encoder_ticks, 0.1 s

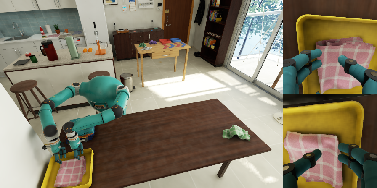R joints 128 38 -83 59 95 -81 -154, 681 -38 67, 19 6 -98, -90 -39 -20, 30, tips 0 -24 145, 12 23 146, -12 23 146. L joints 128 44 -83 74 -89 88 82, 636 70 70, 18 8 -98, 90 39 19, 30, tips 0 24 145, 12 -23 147, -12 -23 147. Torso joints 314. Base. Camera 1096 635 959, -80 -19 -58, -20 98 -5
3505,2477,1100,2717,3131,1130,296,30,0,-24,145,12,23,146,-12,23,146,3508,2545,1104,2894,1031,3048,2981,30,0,24,145,12,-23,147,-12,-23,147,314,0,0,2048

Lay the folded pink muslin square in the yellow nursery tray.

3523,2492,1114,2729,3131,1117,300,30,0,-24,145,12,23,147,-12,23,147,3532,2555,1109,2905,1033,3070,2985,31,0,24,146,12,-23,147,-12,-24,146,314,0,0,2048
